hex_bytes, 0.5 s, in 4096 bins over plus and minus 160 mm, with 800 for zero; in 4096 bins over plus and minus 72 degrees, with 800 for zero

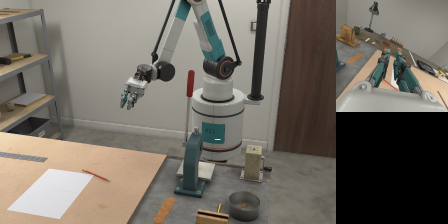R -179 529 1313, -23 16 -96, -96 -22 19, 17. Camera 837, -1 40 92, 100 2 0

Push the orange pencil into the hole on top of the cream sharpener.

3DDA4BA2EAC16916E5DB3
